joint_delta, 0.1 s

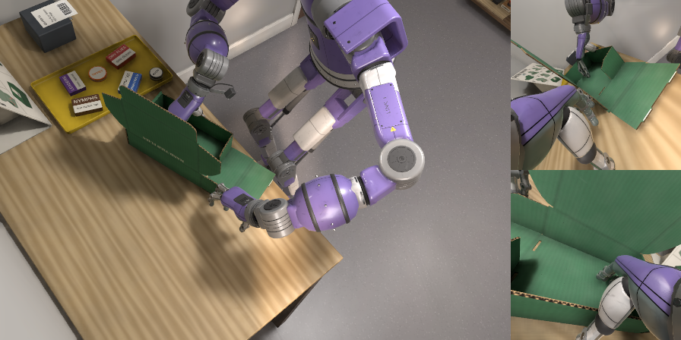R joints 63 18 -63 112 12 -88 54, 447 39 19, -4 0 -100, 97 25 -3, 96, tips 15 -9 123, 21 104 125, 7 110 125, -12 107 122. L joints 83 79 -79 92 130 -49 -93, 448 339 43, 17 -7 -98, -21 97 -11, 74, tips 15 2 124, 15 -66 125, 21 -108 122, -13 -96 121. Torso joints 406. Base. Camera 758 765 1201, -32 -39 -87, -88 45 13

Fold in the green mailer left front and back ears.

R500494501481510494500500t501500500i500502500m494495502r500500500 L497502503492505493486506i503478502m486510503r500499500 B500500500
